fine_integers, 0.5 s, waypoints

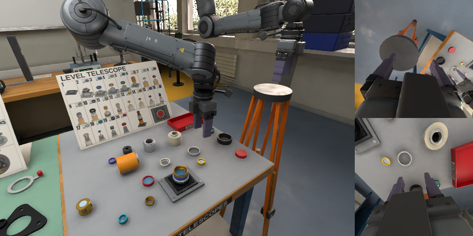R 339 -108 921, 0 -1 -100, -91 42 0, 56. L 487 184 1078, 0 0 -100, 0 -100 0, 94. Base. Camera 654 -563 1272, -61 63 -48, 74 68 -4
33860,-10792,92062,16954,-26413,75,5576,48749,18403,107763,-31409,0,4,9400,0,0,0

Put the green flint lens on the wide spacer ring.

30602,-647,88962,17901,-25795,-7,5476,48740,18411,107768,-31416,0,0,9400,-2,1,0
